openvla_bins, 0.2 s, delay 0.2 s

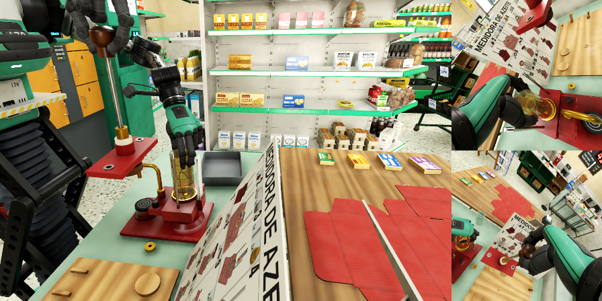R -178 -157 370, 1 91 42, 99 5 -15, 19, tips 15 29 124, 23 62 125, 6 63 125, -10 43 56, -22 42 51. L -115 21 653, 2 91 41, -51 -35 79, 50, tips 15 -11 125, 24 -76 126, 7 -77 125, -10 -40 63, -21 -40 56. Camera 1255, -1 -91 -41

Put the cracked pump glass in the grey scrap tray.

128 128 128 128 128 128 11 128 128 128 128 128 128 128 128 128 128 128 128 128 128 128 128 102 116 128 128 128 94 128 128 128 128 128 128 128 128 128 128 128 127 128 128 127
